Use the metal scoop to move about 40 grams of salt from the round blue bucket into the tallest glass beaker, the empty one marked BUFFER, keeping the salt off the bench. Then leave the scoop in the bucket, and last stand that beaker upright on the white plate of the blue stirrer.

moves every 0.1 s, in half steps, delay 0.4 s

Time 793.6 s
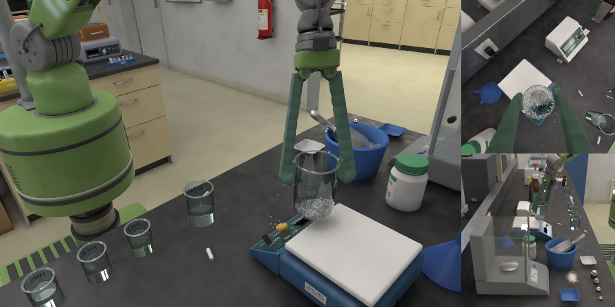C529 R536589377500594466400499498084e452477444

R523500474497490497500
hold
hold
R500498500
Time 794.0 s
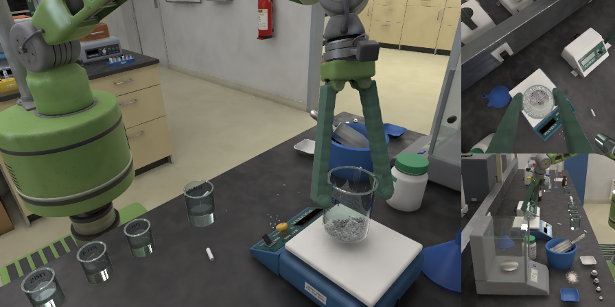C529 R547589363505594467401499483084e458492436

R500498500
hold
hold
R500502500
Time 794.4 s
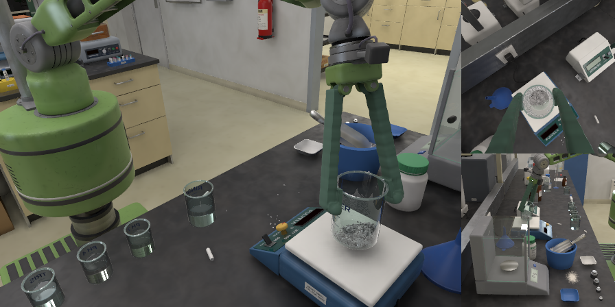C529 R549589361507594466402500480084e459495434

R500508500
R500516500
R500520500
R500518500
R499516502
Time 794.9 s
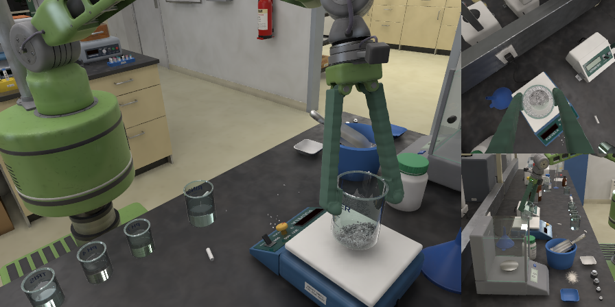C529 R549590361507594466402500480084e459496434

hold
R500502500
hold
R500500500
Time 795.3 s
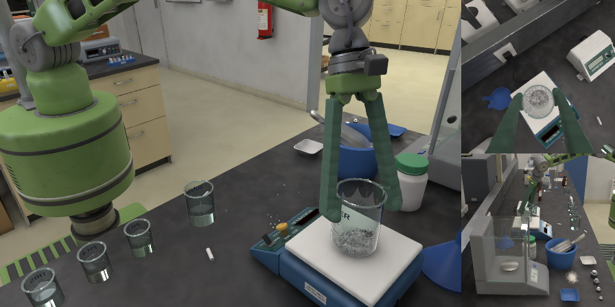C529 R549594361507594466402500480084e460497434

hold
hold
R500500500500500500523
hold
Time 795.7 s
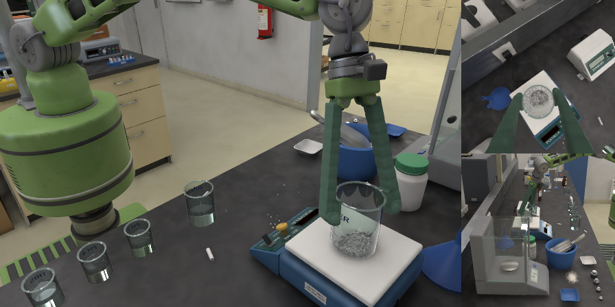C529 R549595361507594466402500480084e460497434

hold
hold
hold
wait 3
R499494504
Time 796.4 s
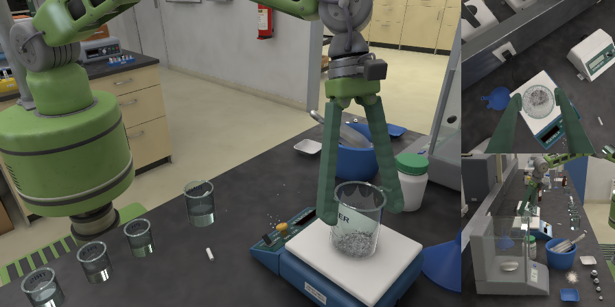C529 R549595361507594466402500480099e460497434

R499482510
R497462518
R494442525
R490432532
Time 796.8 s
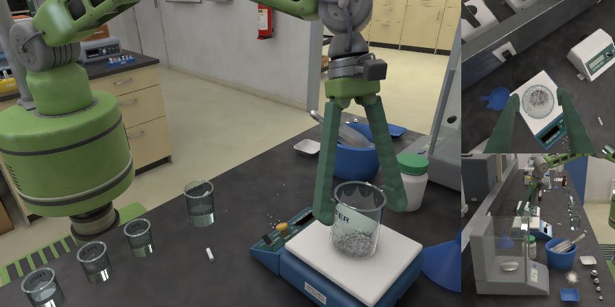C529 R549595361507594466402500480108e460497434

R482432536
R467442540
R448454545
R434462549
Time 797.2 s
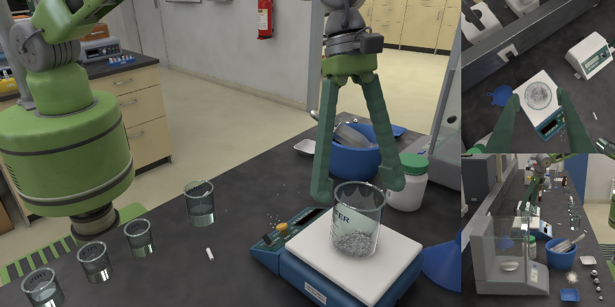C529 R548585365507594466402500480108e458491436

R431468547
R442476536
R464486522
R484496510
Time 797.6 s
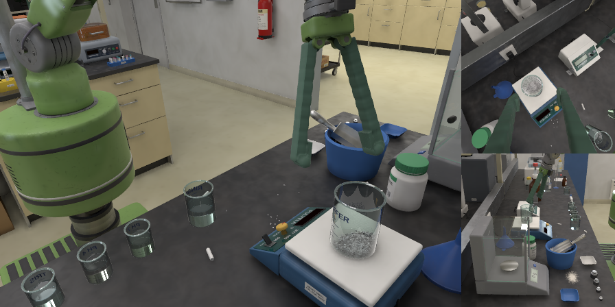C529 R539573375508594466402501480108e450475443

hold
hold
hold
hold
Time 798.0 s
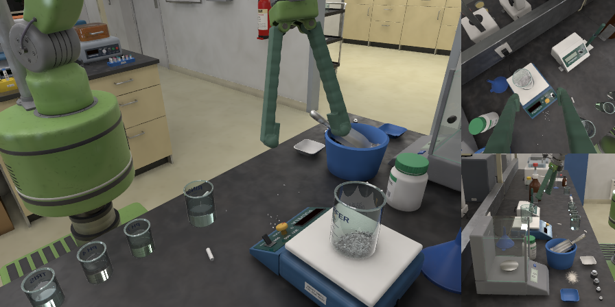C529 R528569382508594466402501480108e440461449

hold
hold
hold
hold
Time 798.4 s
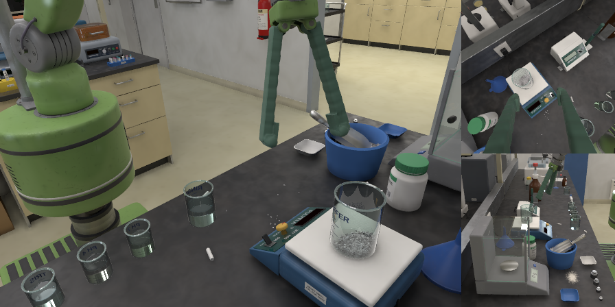C529 R528569382507594466402500480108e440461449

hold
hold
hold
hold
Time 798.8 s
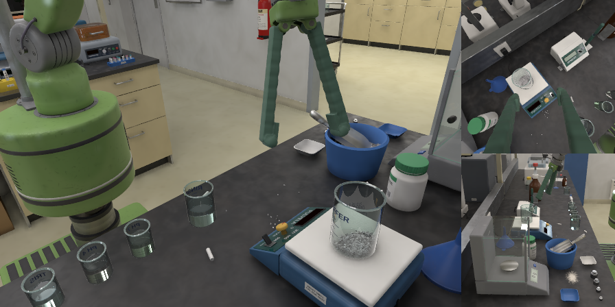C529 R528569382507594466402500480108e440461449

hold
hold
hold
hold
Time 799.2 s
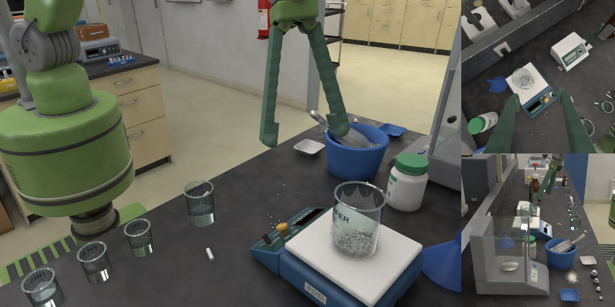C529 R528569382507594466402500480108e440461449

done
